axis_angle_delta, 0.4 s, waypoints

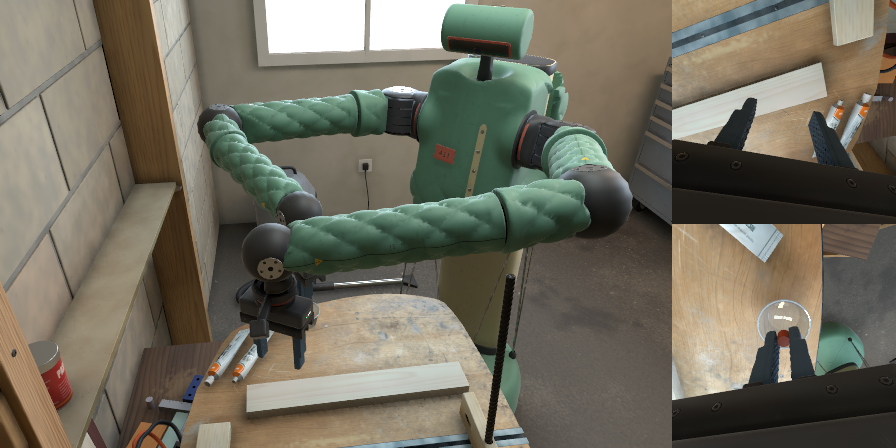R 753 -51 70, -1 0 -100, -37 -93 0, 13. L 948 69 134, 0 1 -100, 26 -96 -1, 60. Camera 1382 532 771, -67 -53 -52, -62 79 -1

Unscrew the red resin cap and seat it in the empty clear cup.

right position: 0.1 -0.2 -1.0; rotation: 0.00 -0.03 1.00 0.1; gripper: 0.0
left position: 0.1 0.0 0.0; rotation: -0.03 -0.96 0.27 0.1
